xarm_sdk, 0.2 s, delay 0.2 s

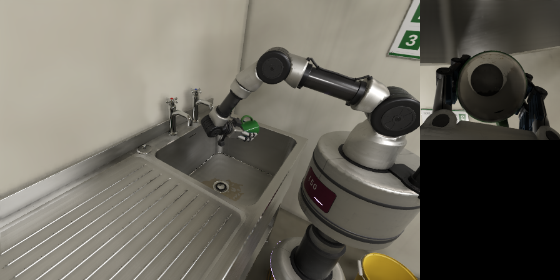R 286 -405 331, -80 -47 -38, 35 -87 33, 75. Camera 651 461 840, -18 -83 -53, -98 17 6
arm.set_servo_cartesian([285.5, -404.8, 330.7, 139.1, 59.7, -14.7])
arm.set_gripper_position(534)

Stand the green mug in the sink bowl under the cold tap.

arm.set_servo_cartesian([298.7, -419.7, 301.3, 149.3, 43.4, -14.3])
arm.set_gripper_position(464)
